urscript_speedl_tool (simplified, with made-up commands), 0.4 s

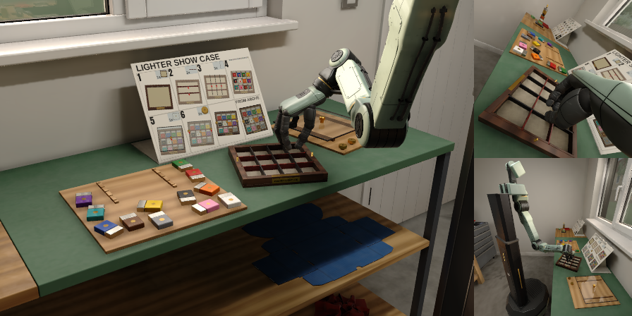R 163 560 1399, -9 99 -5, -98 -9 -16, 10, tips 20 41 149, 30 71 150, 8 70 150, -14 48 76. Base. Camera 629, 0 40 92, 100 -1 0

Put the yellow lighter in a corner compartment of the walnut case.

speedl(in_tool([0.000, 0.002, -0.029, 0.00, 0.00, 0.00]), a=5)
rq_move(232)
set_thumb([0.000, 0.000, 0.000])
set_index([0.003, 0.000, 0.000])
set_middle([0.000, 0.000, 0.000])
set_ring([0.000, 0.000, 0.000])
set_base([0.000, 0.000, 0.000])
